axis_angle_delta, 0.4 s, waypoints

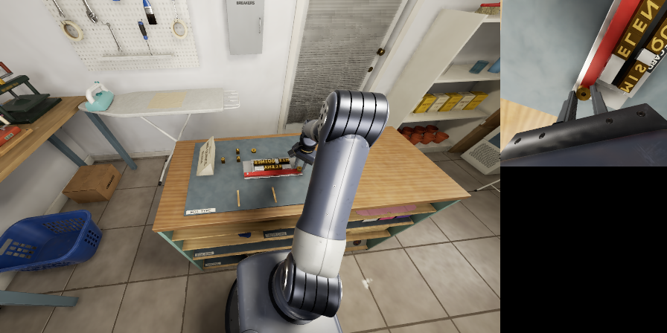R 518 -153 46, 0 0 -100, 75 66 0, 27. Base. Head -6 49. Camera 19 144 655, 66 -7 -75, -11 -99 0

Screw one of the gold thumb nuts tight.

position: 0.1 0.0 0.0; rotation: 0.00 -0.01 -1.00 17.1; gripper: 1.2
base: 0.0 0.0 0.0
